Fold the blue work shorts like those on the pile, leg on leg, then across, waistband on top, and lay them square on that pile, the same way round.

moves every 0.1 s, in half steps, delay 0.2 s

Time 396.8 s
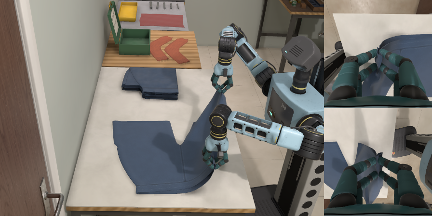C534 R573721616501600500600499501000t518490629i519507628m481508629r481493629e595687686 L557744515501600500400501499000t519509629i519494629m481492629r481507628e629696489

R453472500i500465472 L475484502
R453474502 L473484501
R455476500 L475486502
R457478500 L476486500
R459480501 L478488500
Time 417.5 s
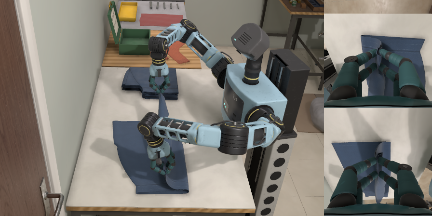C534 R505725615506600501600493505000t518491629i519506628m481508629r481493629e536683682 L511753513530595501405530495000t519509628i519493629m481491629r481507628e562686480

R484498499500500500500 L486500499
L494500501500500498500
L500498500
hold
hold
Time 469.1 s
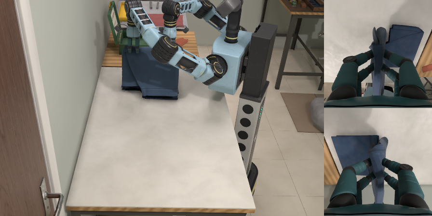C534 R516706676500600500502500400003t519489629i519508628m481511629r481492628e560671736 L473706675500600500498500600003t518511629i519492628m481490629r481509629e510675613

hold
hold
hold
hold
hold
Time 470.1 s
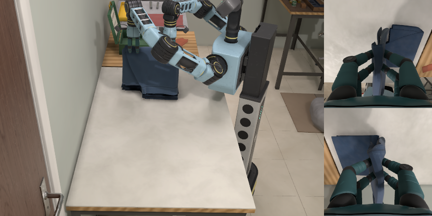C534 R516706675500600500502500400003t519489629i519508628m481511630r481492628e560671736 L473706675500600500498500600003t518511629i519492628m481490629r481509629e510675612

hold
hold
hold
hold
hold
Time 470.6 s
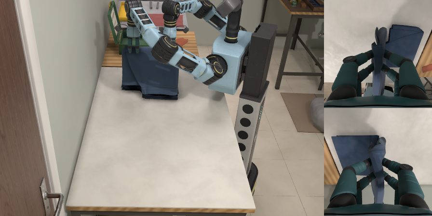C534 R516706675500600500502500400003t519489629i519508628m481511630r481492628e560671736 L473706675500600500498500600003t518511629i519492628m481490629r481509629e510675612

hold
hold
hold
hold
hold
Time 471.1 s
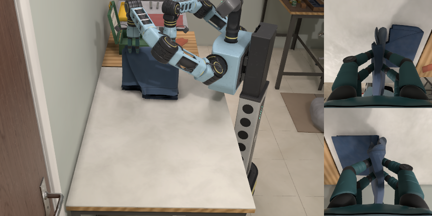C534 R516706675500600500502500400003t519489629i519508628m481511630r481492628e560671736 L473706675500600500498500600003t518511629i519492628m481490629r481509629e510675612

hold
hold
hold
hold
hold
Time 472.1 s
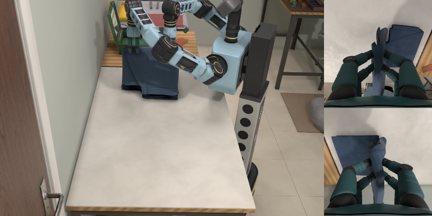C534 R516706675500600500502500400003t519489629i519508628m481511630r481492628e560671736 L473706675500600500498500600003t518511629i519492628m481490629r481509629e510675612

hold
hold
hold
R506502503 L505502505
R507506505500498500500e503496505 L507506507
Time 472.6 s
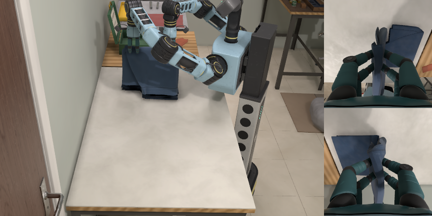C534 R516706675500600500502500400003t519489629i519508628m481511630r481492628e560671736 L473706675500600500498500600003t518511629i519492628m481490629r481509629e510675612

R509510508e507492507 L509510508500498500500
R508512510e506490509 L509512508
R510514510 L509514508
R508516510 L508514510
R510518510 L508518510
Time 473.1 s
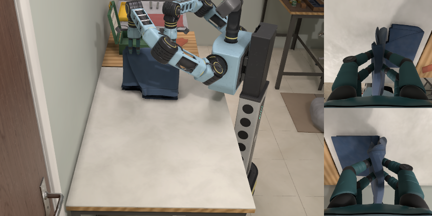C534 R517709677500600500502500400003t519489629i519508628m481511630r481492628e561669738 L474709676500600500497500600003t518511629i519492628m481490629r481509629e510675612

R508520512 L508520512
R508522514 L508522514
R505524515 L505524515
R505526519 L503526519
R502530523 L502528521
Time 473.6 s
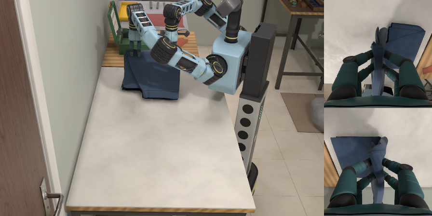C534 R518714679500600500502500400003t519489629i519508628m481511630r481492628e560670742 L475714678500600500497500600003t518511629i519492628m481490629r481509629e509677613

R502530525 L502530525
R503530529 L503530527
R505528531 L503528531
R504526535 L502526535
R501524537 L501524539
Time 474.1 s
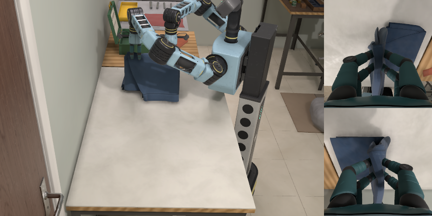C534 R518721685500600500503500400003t519489629i519508628m481511630r481492628e560671748 L474721684501600500497500600003t518511629i519492628m481490629r481509629e507678616

R501524539 L503524539
R503522541 L503522539502500502500
R503522541 L503520539
R503520539 L501520539
R501520539 L501520539
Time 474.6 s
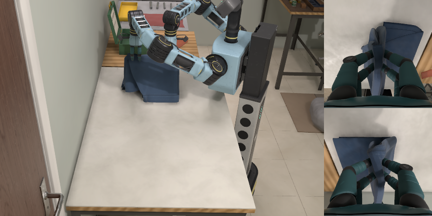C534 R518726692500600500502500400003t519489629i519508628m481511630r481492628e561673756 L474726692500600500497500600003t518511629i519492628m481490629r481509629e505679622

R503522539 L501522539
R503524539 L501524539
R503526539 L501526539e495504538
R501528539 L503528539
R503530539 L503530539
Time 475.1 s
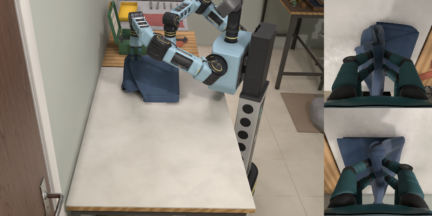C534 R518731700500600500503500400003t519489629i519508628m481511630r481492628e562675763 L474731700500600500497500600003t518511629i519492628m481490629r481509629e504680629

R503532537 L503530537
R502532535 L502532535
R502530533 L500530533
R503528529 L501528529
R502524525 L502524525
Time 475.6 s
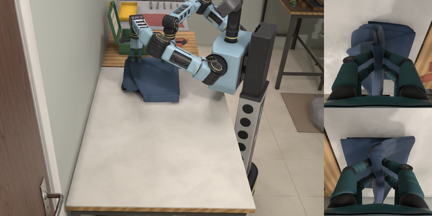C534 R517738709500600500503500400003t519489629i519508628m481511630r481492628e563677769 L474738708500600500497500600003t518511629i519492628m481490629r481509629e503683636

R503516517 L503516517
hold
hold
hold
R503504507 L501504506
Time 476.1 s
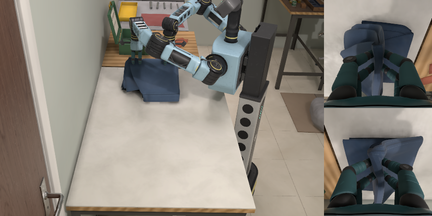C534 R517741711500600500502500400003t519489629i519508628m481511630r481492628e564679772 L474741711500600500497500600003t518511629i519492628m481490629r481509629e502684639

R502510513498500500500 L502510513498500500500
R501516518 L501516518496500499500
R502520523496500499500 L502520523496500501500
R502524525496500499500 L502522525496500501500
R501526527494500499500 L501524527496500501500
R501526529494500501500 L501526529494500501500
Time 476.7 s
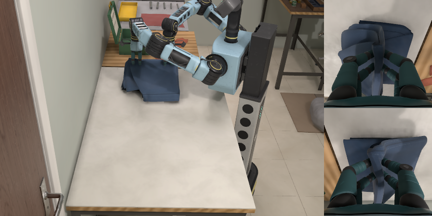C534 R517744714500600498503498400003t519489629i519508628m481511630r481492628e565681775 L474744714500600498497502600003t518511629i519492628m481490629r481509629e502686644

R503528529494500501500 L501528531494500501500
R503530531494500501500 L503530531494500501500
R503530531494500499500 L502530533496500501500
R501530531494500499500 L501530531496500501500
R501528531494500499500 L501528531496500501500
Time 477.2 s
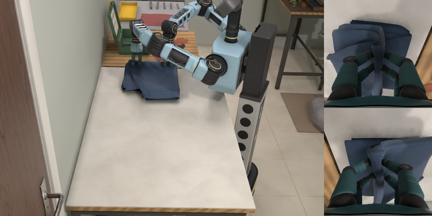C534 R517750720500600494502494400003t519489629i519508628m481511630r481493628e567685781 L474750720500600493497507600003t518511629i519492628m481490629r481509629e503690654

R501528531494500501500 L501528529494500501500
R503526529494500501500 L501526529
R503526527 L501526527496502501500
R502524523496500499500 L502524525496502501500
R500522520496500499500 L502520521496500501500
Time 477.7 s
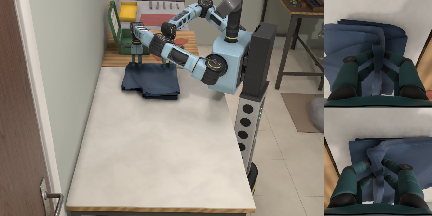C534 R517757727500599489502489401003t519489629i519508628m481511630r481493628e570689787 L473757727500599489497511599003t518511629i519492628m481490629r481509629e506696664

R501518516 L501516516
R502510513 L502510511498500502500
L501506506
L502504502
hold
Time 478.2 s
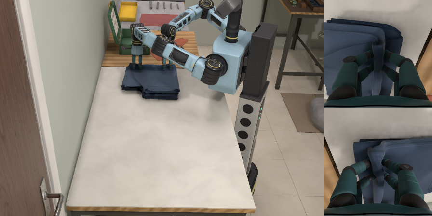C534 R517760730500599487502487401003t519489629i519508628m481511630r481493628e572692789 L473760730500599487497513599003t518511629i519492628m481490629r481509629e509699670

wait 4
R502504500
hold
hold
R501502504 L499500504502500500500
R500498510 L499496508
R499496514502500500500 L500494512504500501500
R499494516 L499492514
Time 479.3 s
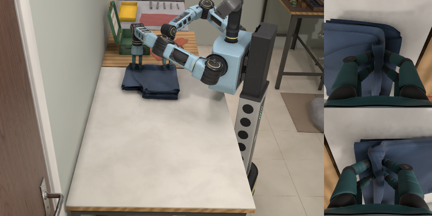C534 R517760731500599487502487401003t519489629i519508628m481511630r481493628e572692789 L473760731500599487497513599003t518511629i519492628m481490629r481509629e510700671

R500494512504500501500 L500494512
hold
L502498500
R502498500
hold
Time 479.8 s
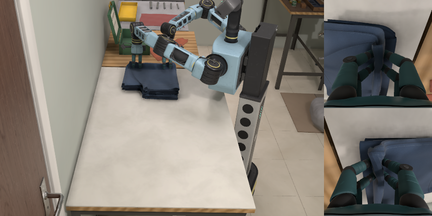C534 R516759733500599488502488401003t519489629i519508628m481511630r481493628e573691790 L473759733500599488497512599003t518511629i519492628m481490629r481509629e511701673

hold
R502500502t500524486i500466474m500461471r500534474 L502498500504500501500t500476486i500534475m500537473r500465474
R501500504504500501500t500523487i500467476m500463473r500533476 L502498502504500499500t500477487i500532477m500535475r500466476
R501498504506500499500t500517492i500475485m500470482r500525485 L501498504506500499500t500483491i500525485m500527483r500474484
R503498507506500499500t500504499i500494497m500490495r500506497 L501498506506500499500t500496498i500506497m500509496r500493496
R503498509506500499500t500494502i500508502m500505500r500492502 L501498508506500499500t500506502i500492502m500494501r500507502
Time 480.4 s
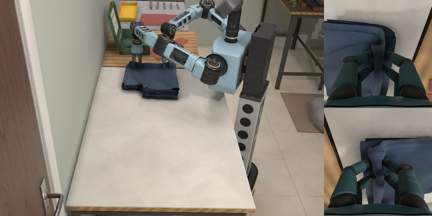C534 R516759734500599489502489401003t519489629i519508628m481511630r481492628e573691790 L473759734500599490497510599003t518511629i519492628m481490629r481509629e511700672

R502500513508500499500t500490502i500513502m500509501r500487503 L502498513508500499500t500510502i500488503m500490502r500511502
R501500516508500499500t500490502i500513502m500510501r500486503 L501498514508500501500t500510502i500487503m500489502r500512502
R501498516510500502500t500492501i500511501m500509501r500489501 L503498515510500502500t500508501i500489501m500490501r500511501
R501498516510500502500t500497500i500505500m500505500r500495500 L501498514508500501500t500504500i500495500m500495500r500505500
R501498514510500502500t500497500i500504500m500504500r500496500 L501498514508500499500t500504500i500496500m500496500r500504500
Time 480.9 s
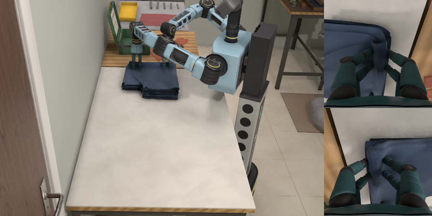C534 R516759737501600494502494400026t519479631i519521631m481520631r481479631e573690789 L473759737500600494497506600026t518521631i519480631m481480631r481521631e511700673

R501498514508500499500i500502500r500498500 L501500514508500499500t500502500i500498500
R501498516508500499500t500496500i500504500m500504500r500496500 L501500514510500500500t500504500i500496500m500496500r500504500
R501500516508500499500m500504500 L503500515510500502500r500503500
R501500516510500500500t500495500i500505500m500506500r500495500 L503498515510500502500t500505500i500495500m500495500r500505500
R501500516510500500500i500504500m500505500 L503498515510500502500t500503500
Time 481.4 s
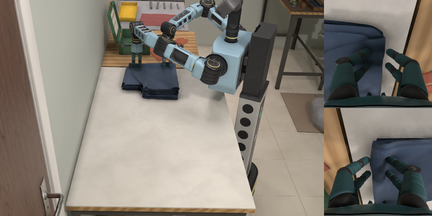C534 R516759741500600501502501400038t519474631i519527631m481527631r481474631e573689789 L472759740500600501497499600037t518527631i519474631m481474631r481527631e511701673

R501500516510500502500t500495500i500506500m500506500r500495500 L501498514508500499500t500504500i500495500m500495500r500505500
R501498516508500501500i500505500 L501500514508500499500t500503500
R501496516508500501500t500496500i500505500m500505500r500495500 L501498514508500499500t500504500i500496500m500495500r500504500
R500488512506500499500i500504500 L502488511508500501500t500503500i500497500r500503500
R501476508t500496500i500504500m500503500r500496500 L501476506t500504500i500496500m500496500r500504500
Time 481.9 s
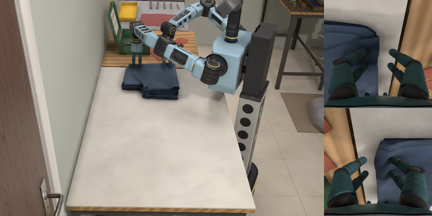C534 R516759744500600507502507400052t519467631i519535631m481536631r481468631e574688789 L473759744500600507497493600049t518532631i519468631m481468631r481532631e511702674

R502468502504500501500 L502466502
R502464502504500501500t500496500i500502500m500502500r500496500 L504462501502500500500t500504500i500496500m500496500r500504500
R502462502i500500501m500501500 L504462501
R502462500t500496500i500502500m500502500r500495500 L502462500502500500500t500505500i500495500m500495500r500505500
R501460496 L501460494
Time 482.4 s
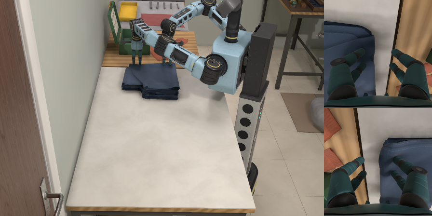C534 R516753746499599510502510401062t519462631i519540631m481540631r481462631e575685789 L473753746499600510497490599060t518538631i519462631m481462631r481537631e512699674

R501458492t500495500i500504500m500504500r500494500e504480491 L502458490t500505500i500494500m500494500r500506500
R500456488498500500500r500496500 L502456486498500500500m500496500
R502456486t500495500i500505500m500506500r500494500 L503456482496500499500t500505500i500494500m500494500r500506500
R503456484496500499500t500496500r500496500 L505456483m500496500
R503456484496500499500t500495500i500506500m500506500r500494500 L505456485496500499500t500505500i500495500m500494500r500505500
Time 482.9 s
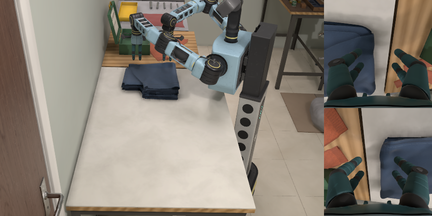C534 R516745745500600510502510400071t519456631i519543631m481543631r481457631e576681787 L472745745499600510497490599071t518544631i519456631m481457631r481543631e513696675

R501454484r500496500 L503454484496500499500m500496500r500504500
R501454486496500499500t500495500i500506500m500505500r500495500 L503456484t500505500i500495500m500495500r500506500
R502456486m500504500r500496500 L505456483496500501500i500496500r500504500
R502458486496500501500 L505458483
R502470490 L504470487
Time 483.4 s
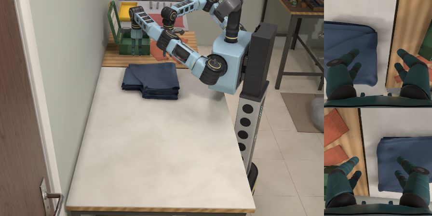C534 R516735743500600507502507400085t519449631i519551631m481550631r481450631e576679786 L472735743500600507497493600085t518551631i519450631m481450631r481551631e516693676

L504484491498500500500
hold
L503500496
hold
hold
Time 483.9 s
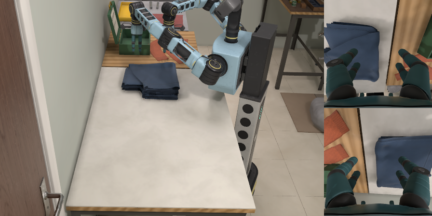C534 R516731741499600506502506400088t519448631i519552631m481552631r481448631e577678785 L472731741500600506497494600088t518552631i519448631m481448631r481552631e517692677

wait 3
R501500496
hold
R501498496
R501498496
hold
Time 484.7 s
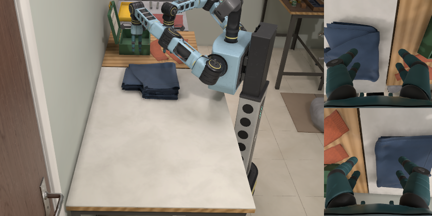C534 R516731741499600506502506400088t519448631i519552631m481552631r481448631e577678785 L472731741500600505497495600088t518552631i519448631m481448631r481552631e517692678

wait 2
R511494498t500498500i500502500m500502500r500498500 L511494482500502500500t500502500i500498500m500498500r500502500
R522490500500502500500t500497500i500503500m500503500r500497500 L522490467t500503500i500496500m500496500r500504500
R533486500498504500500t500497500 L532486449500504500500e450448404
R541482497t500497500i500503500m500503500r500497500 L539482440500504500500t500503500i500496500m500496500r500504500
R545480498498504500500 L545480433498506500500
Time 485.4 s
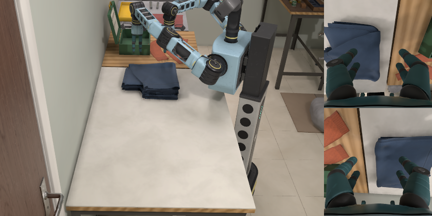C534 R519730741499600505501505400093t519445631i519554631m481554631r481446631e579677786 L475730738499600505498495600093t518554631i519445632m481446632r481555631e512687668

R551478499498506500500t500497500i500504500m500504500r500496500 L548478427498506498500t500503500i500497500m500497500r500503500
R553478501498506498500m500503500 L550476424496506497500
R555476502498506498500t500497500i500503500m500503500r500497500 L553474420496506497500t500503500i500497500m500497500r500503500
R557476500498506498500 L555474419496506497500
R559476500498506500500t500497500i500503500m500503500r500497500 L556474417496506497500t500503500i500497500m500497500r500503500
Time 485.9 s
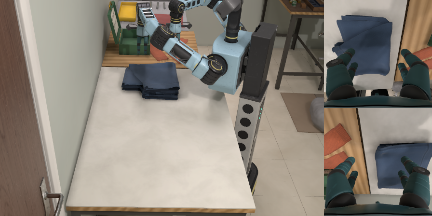C534 R528726741499600504498504400101t519442631i519559631m481558631r481441631e586676790 L483726725499600504502496600100t518558631i519442631m481442631r481558631e507678647

R559474500498506500500 L556474417496506497500
R559476500498506500500t500497500i500503500m500503500r500497500 L553474418496506499500t500503500i500497500m500497500r500503500
R557476500498506498500 L551476420496506499500e511484427
R553478499498506498500t500498500i500502500m500503500r500498500 L550478424496506499500t500503500i500497500m500497500r500503500
R549478501498506498500m500502500r500498500 L547478429496506497500
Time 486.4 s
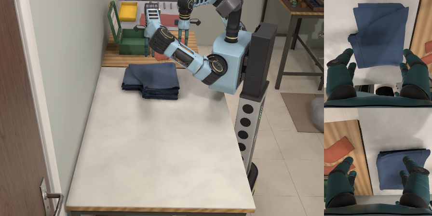C534 R541720742499600502493502400110t519437631i519563631m481563631r481437631e595675794 L496720706499600503507498600110t518563631i519437631m481437631r481563631e508674629

R547480500498506500500t500498500i500503500m500503500r500497500 L542480434496506497500t500502500i500498500m500498500r500502500
R541482499498504500500t500498500 L537482444
R535484500498504498500m500501500 L533484453496504499500m500499500r500501500
R522490500 L522488469
L511494484
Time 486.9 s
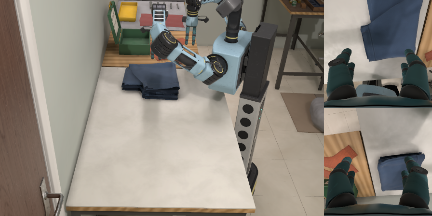C534 R550716742499600501489501401112t519434631i519566631m481566631r481434631e601676796 L504716693499600501511499599112t518566631i519434631m481434631r481566631e510673617

hold
R502500500500500500500
hold
hold
hold
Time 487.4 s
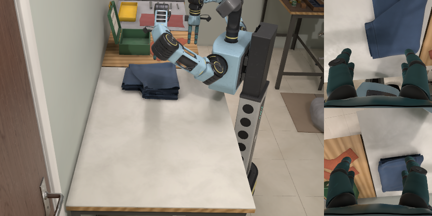C534 R551716742500600501489501401112t519434631i519566631m481566631r481434631e602676796 L505716691500600500511500599112t518566631i519434631m481434631r481566631e511673615

hold
hold
hold
hold
hold
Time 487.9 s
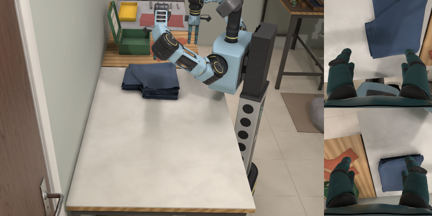C534 R551716742500600501489501401112t519434631i519566631m481566631r481434631e602676796 L505716691500600500511500599112t518566631i519434631m481434631r481566631e511673616

hold
hold
hold
hold
hold
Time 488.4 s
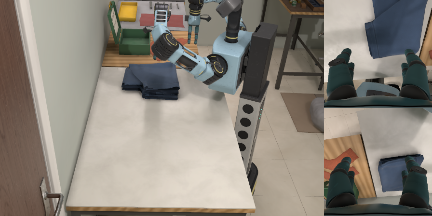C534 R551716742500600501489501401112t519434631i519566631m481566631r481434631e602676796 L505716691500600500511500599112t518566631i519434631m481434631r481566631e511673616

done
